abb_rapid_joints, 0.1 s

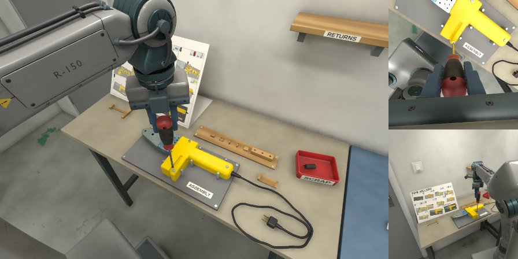R joints 59 -18 53 94 15 97 125, 379 75 233, 0 0 -100, 76 -64 -1, 31. Torso joints 252. Camera 192 -193 567, 49 46 -74, 67 -74 -3
MoveAbsJ [58.8,-17.9,53.1,94.2,14.5,96.8,124.7], vmax, fine, tool0;
g_MoveTo 30.9;
Set_torso [252.5];

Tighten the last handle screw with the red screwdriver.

MoveAbsJ [48.8,-14.8,48.0,94.3,11.0,95.9,97.4], vmax, fine, tool0;
g_MoveTo 21.6;
